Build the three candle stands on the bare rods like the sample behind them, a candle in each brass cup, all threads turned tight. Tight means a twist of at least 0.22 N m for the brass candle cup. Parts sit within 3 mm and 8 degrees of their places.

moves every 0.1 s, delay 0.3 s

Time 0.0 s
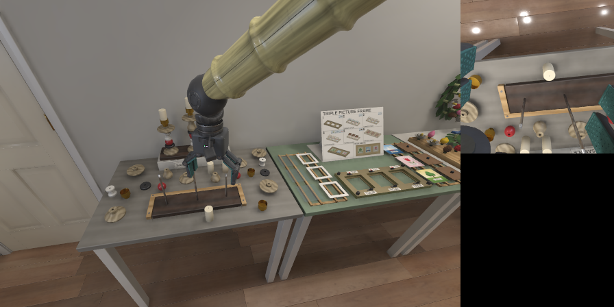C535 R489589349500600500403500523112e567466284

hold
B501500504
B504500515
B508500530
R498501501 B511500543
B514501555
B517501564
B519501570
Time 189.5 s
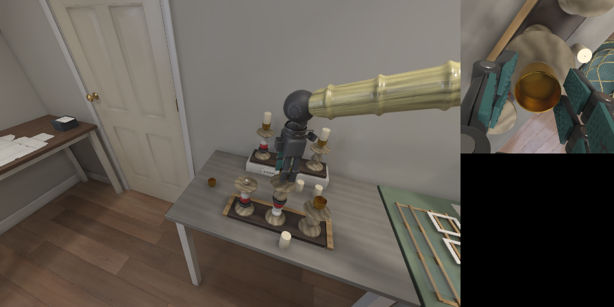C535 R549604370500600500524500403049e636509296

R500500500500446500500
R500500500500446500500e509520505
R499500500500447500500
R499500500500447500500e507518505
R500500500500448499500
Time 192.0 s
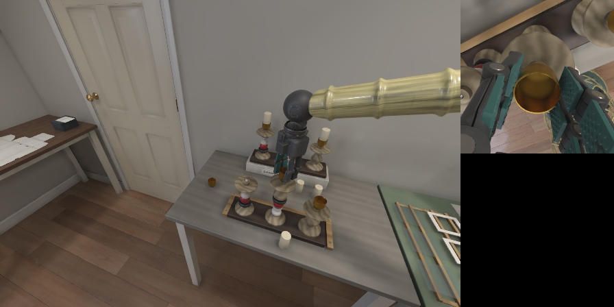C535 R549604370500600499526499404039e636510296

R499500500500555500500e482476493
R499500500501556500500
R499500500501557500500e476473493
R499500500500557500500
R499500500500558500500e469472493
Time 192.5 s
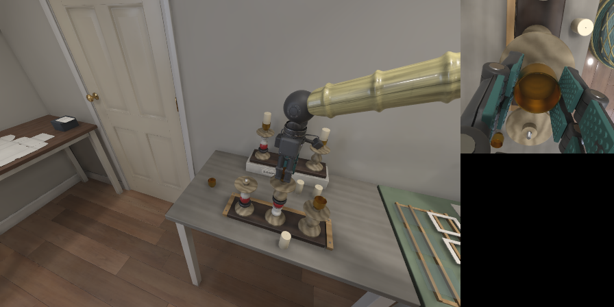C535 R549604370500600500439499421039e629500294

R499500500500559499500e466472493
R499501500500559499500
R499501500500560499500e457471493
R499501500500560499500
R499501500500560499500e449474493
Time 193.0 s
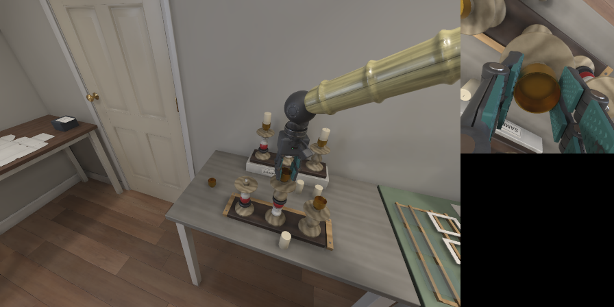C535 R549604370499600500401499517039e614486290

R499501500500559499500
R499501500500560499500e445480494
R499501500499560499500
R499501500499560499500e443487495
R499501500500555499500
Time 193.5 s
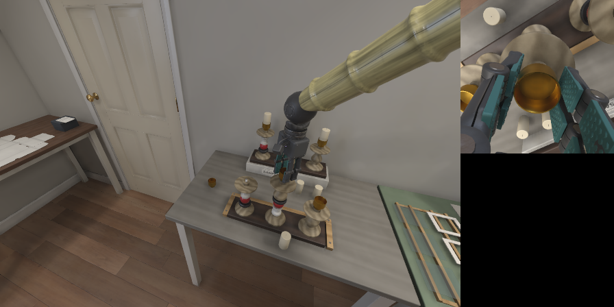C535 R549604370499600501472499596039e590472285

R499501500500539499500
R500501500500526499500
R500501500500520499500e480498500
R500501500500520499500
R500501500500519500500
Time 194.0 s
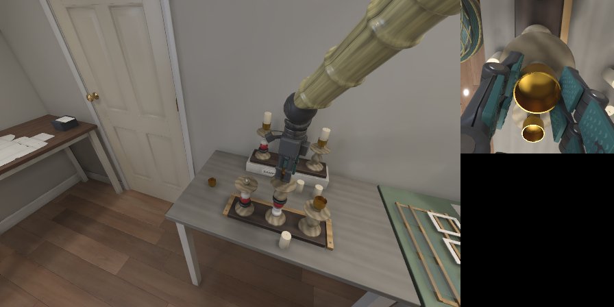C535 R549604370500600500560500580039e564465282

R499501500500524500500
R499501500500540499500e461502499
R499501500500539499510
R499501500500499499500
R500501500499459499500
